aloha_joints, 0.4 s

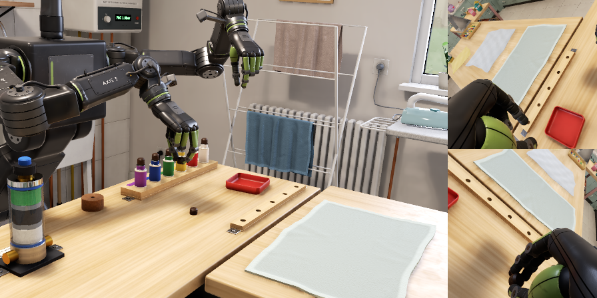R joints 82 25 -74 105 50 -91 68, 516 -37 122, 0 0 -100, 100 10 0, 11, tips 16 33 124, 24 59 126, 6 58 125, -10 42 56, -22 42 51. L joints 90 48 -52 95 82 -93 16, 521 221 282, 0 0 -100, -88 47 0, 8, tips 15 -30 125, 16 -64 126, 6 -43 74, -10 -40 66, -21 -39 59. Torso joints 388. Base. Camera 1220 -1014 476, -50 83 -26, 85 53 6
[1.569, 0.831, -0.905, 1.659, 1.424, -1.616, 0.279, 0.09, 0.015, -0.030, 0.125, 0.016, -0.064, 0.126, 0.006, -0.043, 0.074, -0.010, -0.040, 0.066, -0.021, -0.039, 0.059, 1.422, 0.441, -1.287, 1.835, 0.881, -1.589, 1.182, 0.11, 0.016, 0.033, 0.124, 0.024, 0.059, 0.126, 0.006, 0.058, 0.125, -0.010, 0.042, 0.056, -0.022, 0.042, 0.051, 0.388, 0.000, 0.000, 0.000]

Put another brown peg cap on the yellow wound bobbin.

[1.562, 0.835, -0.905, 1.665, 1.422, -1.610, 0.280, 0.09, 0.015, -0.030, 0.125, 0.015, -0.064, 0.126, 0.006, -0.043, 0.074, -0.010, -0.040, 0.066, -0.021, -0.039, 0.059, 1.450, 0.255, -1.318, 1.889, 0.882, -1.675, 1.292, 0.00, 0.016, 0.044, 0.121, 0.022, 0.052, 0.123, 0.006, 0.053, 0.123, -0.010, 0.043, 0.056, -0.021, 0.042, 0.052, 0.391, 0.000, 0.000, 0.000]
